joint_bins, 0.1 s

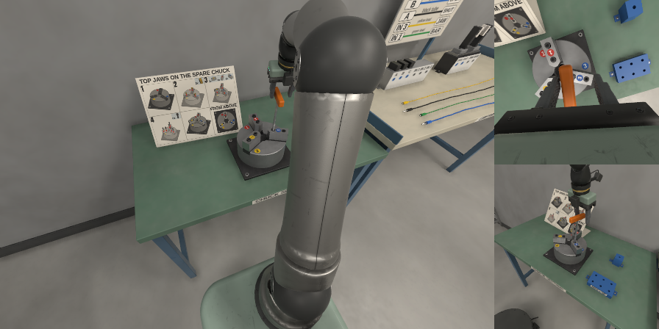R joints 21 20 -3 87 4 59 -12, 573 -222 1093, 25 -6 -97, -24 -97 0, 55. Torso joints 479. Camera 4 123 1486, 60 -23 -77, -36 -93 0

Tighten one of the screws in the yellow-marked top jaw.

127 127 128 130 128 127 129 119 128
